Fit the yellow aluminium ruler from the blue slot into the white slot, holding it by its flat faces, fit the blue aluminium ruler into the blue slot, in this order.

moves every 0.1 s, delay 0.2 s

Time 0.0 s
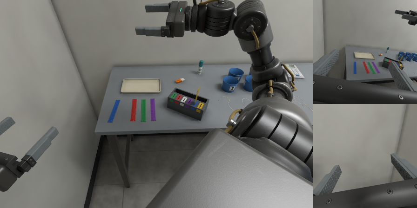C545 R488541381403507521519478596110e592584352 L428576308524507597597500476110e393623212

hold
R500498500 L500498500
R500493500e500493500 L500493500e500493500
R500486499e500486500 L500486500e501487499
R500479499e500480500 L500479499e501480499
R500474499e500475501 L500475499e498475501
R500470500e501470502 L500471499e494470503
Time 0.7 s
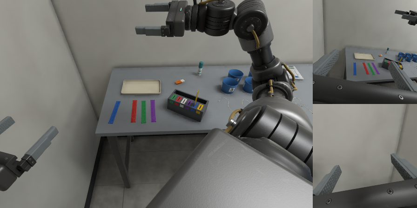C545 R488541381403507521519478596110e592584352 L428576308524507597597500476110e393623212

R500473500e501473501 L500473500e496473502
R500477500e500477500 L500476500e499476501
R500478500e500479500 L500478500e501478500
R500477499e500477500 L500477500e500478500
R500477499e500477500 L500477500e500477500
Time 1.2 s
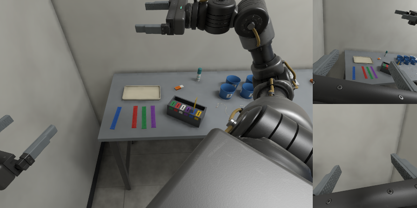C545 R488540381403507521519478596110e592582352 L428574308524507597597500476110e391621213

R500478499e500478500 L500478499e500478499
R500478500e500479500 L500478499e501479499
R500478500e500478500 L500478500e501479499
R500477500e500477500 L500477500e500477500
R500476500e500477500 L500477500e499477500
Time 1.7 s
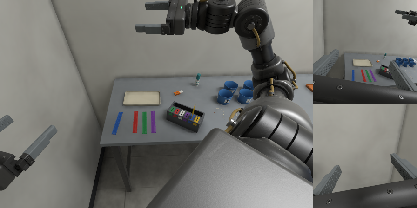C545 R488540381403507521519478596110e592582352 L428574308524507597597500476110e392621213

R500478500e500478500 L500478499e500478500
R500482500e499483499 L500482500e504483498
R500489499e499490498 L500489500e507490496
hold
hold
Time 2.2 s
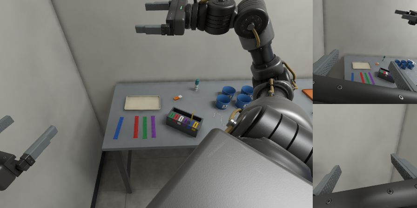C545 R488541381403507521519478596110e592584352 L428576308524507597597500476110e393622212

hold
hold
hold
R499505503500502501460
R499512507499505502460
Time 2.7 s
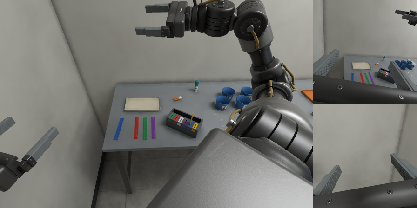C545 R488542381403507521519478596110e592584352 L428576308524507597597500476110e393623212

R499524515498510504460
R500533521498514506460
R501540524497517507460
R503542524495518506460
R506541522494519505464
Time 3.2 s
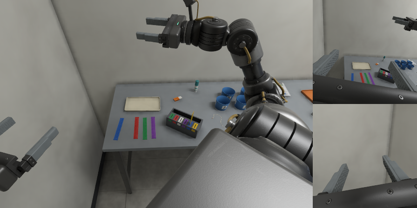C545 R488554389408501538537483591062e587601346 L428576308524507597597500476110e393623212

R508541521493519504500
R510540519492519503500
R512538518492518502500
R514537517491518501500
R516536515490518501500
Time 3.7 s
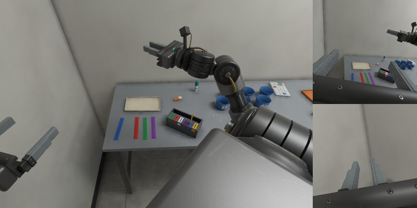C545 R492574399424501565565496576026e579621333 L428576308524507597597500476110e393623212

R518533512489517501500
R519533509488517500500
R519532506488517499500
R520532504489516499500
R521532501489516499500
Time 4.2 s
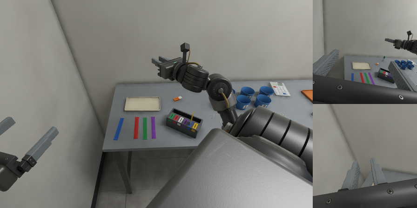C545 R501591405446515583584509553026e574630324 L428576308524507597597500476110e393623212

R522532499488517499500
R522531495488517499500
R522530494488516499500
R518525494490513499500
R515519495492510499500e507497502
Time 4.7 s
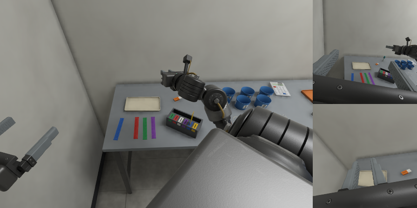C545 R512607404470533590595516526026e570636316 L428576308524507597597500476110e393623212

R513515495494509499500e536477511
R513515495494509499500e563458520
R515519493492510498500e550467509
R517522490491510499500e520489497
R518523488490511499500e499506490
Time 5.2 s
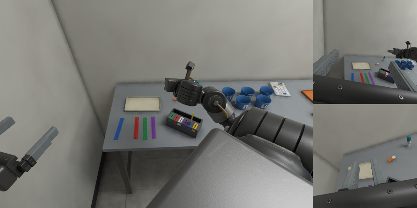C545 R519615401486544589598516507026e587625320 L428576308524507597597500476110e393623212

R519523487490513499500e494509491
R522527485489515498500e492510491
R525528484488516498500e492509491
R526528484487516498500e492509491
R524529483487516498500e491509490
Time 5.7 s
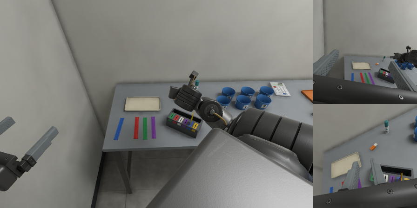C545 R530628394507560580598513482026e586629315 L428576308524507597597500476110e393623212

R523528483488516498500e492508491
R523528482488516498500e492508491
R522526484488515498500e493507492
R517520487490512499500
R512513492494508499500
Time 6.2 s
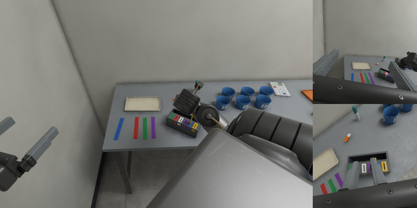C545 R541642386527575561589503455026e582633310 L428576308524507597597500476110e393623212

R506507495497504499500
hold
hold
hold
R499505501
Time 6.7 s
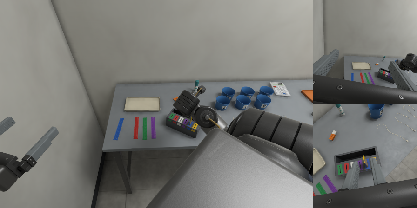C545 R544646384533578554586500449026e581634309 L428576308524507597597500476110e393623212

R500511503500499500490
R502520508
R504527512
R506527515
R508523515
R507517511
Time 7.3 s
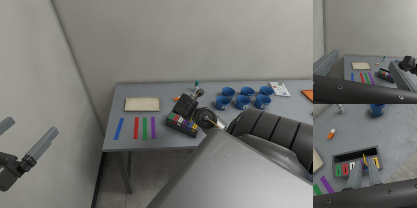C545 R545655387532578554586499449016e584632309 L428576308524507597597500476110e393623212

R505511507
R502505504
hold
hold
R500499500500500501484
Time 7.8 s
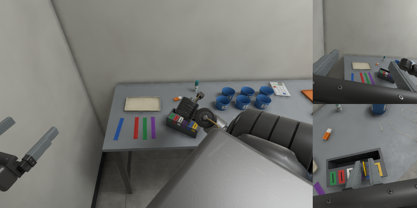C545 R548661392532578554586500449016e586631310 L428576308524507597597500476110e393623212

hold
R500500499500500500500
hold
hold
R500500500
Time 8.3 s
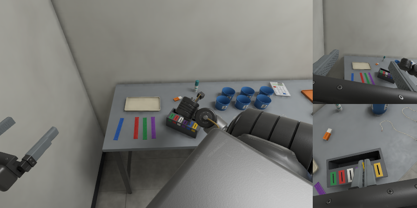C545 R547661392532578554586500449001e586631309 L428576308524507597597500476110e393623212

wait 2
R500495500
R500488500
R499478500
R500470500
R500464500
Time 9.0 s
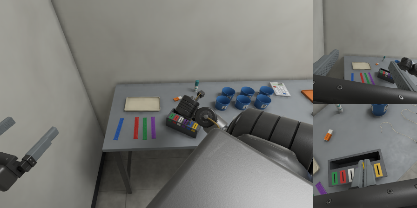C545 R547657391532578554586500450001e583633309 L428576308524507597597500476110e393623212

R499463500
R496466502
R491471505
R483482511
R476493514
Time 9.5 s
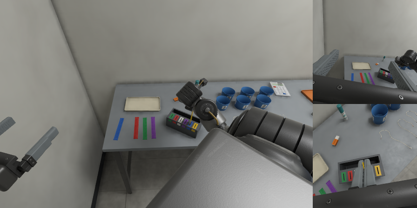C545 R546640392532578554586500450001e574636313 L428576308524507597597500476110e393623212

R475501515
R478505513
R486508508
R495510502
R500507500
